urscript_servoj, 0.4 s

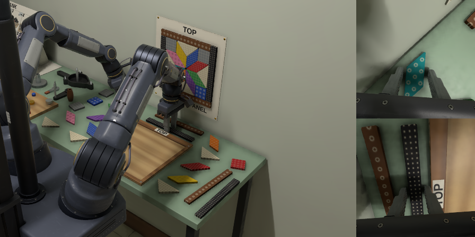R joints -24 67 -14 62 -7 57 111, 593 -30 17, 0 0 -100, -100 -1 0, 32. L joints 20 56 16 70 -17 40 -52, 646 234 19, 27 -31 -91, -74 -67 0, 46. Torso joints 494. Camera -583 -902 991, 69 49 -54, 61 -79 5
servoj([-0.4170, 1.1762, -0.2515, 1.0852, -0.1223, 0.9992, 1.9382]) # right
rq_move(180) # right
servoj([0.3411, 0.9744, 0.2739, 1.2233, -0.2980, 0.6997, -0.9025]) # left
rq_move(148) # left
set_torso([0.494])

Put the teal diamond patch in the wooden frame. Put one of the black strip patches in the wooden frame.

servoj([0.3409, 0.9742, 0.2745, 1.2218, -0.2974, 0.7017, -0.9026]) # left
rq_move(185) # left
